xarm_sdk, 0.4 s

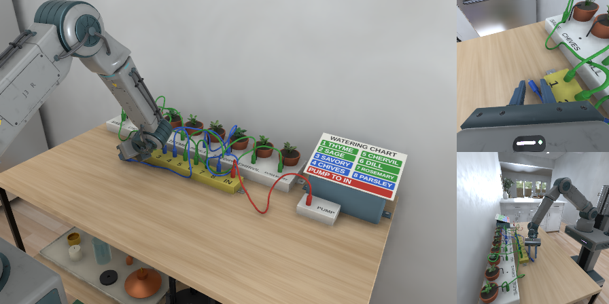R 623 159 31, 21 74 -64, 97 -26 1, 30. Base. Camera -76 -588 625, 75 42 -51, 51 -86 4
arm.set_servo_cartesian([622.7, 159.1, 30.9, 179.1, -50.3, 75.6])
arm.set_gripper_position(233)
base.move(0.0, 0.0, 0.0)

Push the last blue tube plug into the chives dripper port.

arm.set_servo_cartesian([622.8, 161.1, 14.6, 179.1, -50.3, 75.7])
arm.set_gripper_position(2)
